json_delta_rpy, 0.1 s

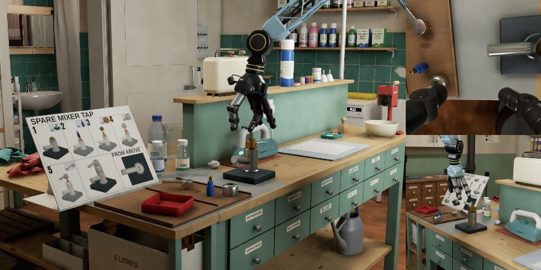R 680 366 216, 11 16 -98, -5 -99 -16, 60, tips 0 -43 176, 30 124 157, 0 41 178, -30 125 157. Camera -391 1740 482, 66 -73 -17, -74 -67 0

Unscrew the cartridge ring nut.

{"arm": {"position": {"x": 8.8, "y": -19.7, "z": 3.8}, "rotation": {"roll": -0.8, "pitch": 2.1, "yaw": -10.2}}}
